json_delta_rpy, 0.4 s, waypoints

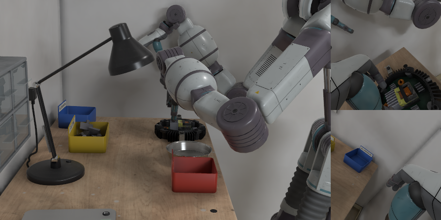R 645 -321 207, 0 0 -100, 99 10 0, 119, tips 21 -14 152, 30 130 154, 6 130 155. L 508 -34 85, 1 0 -100, -11 99 0, 31, tips 21 -23 153, 21 -94 155, 9 -54 93. Base. Camera 396 1662 567, 8 -96 -27, -100 -9 3

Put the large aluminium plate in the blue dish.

{"right": {"position": {"x": -0.1, "y": 0.3, "z": 0.3}}, "left": {"position": {"x": -1.6, "y": -0.5, "z": -30.2}, "rotation": {"roll": 0.1, "pitch": 0.1, "yaw": -0.1}, "thumb": {"thumb_x": 0.0, "thumb_y": -1.0, "thumb_z": 0.0}, "index": {"index_x": -0.1, "index_y": 1.2, "index_z": 0.0}, "middle": {"middle_x": 0.0, "middle_y": -0.1, "middle_z": 0.2}}, "base": {"forward": -0.1, "left": 0.0, "turn_left": 0.0}}
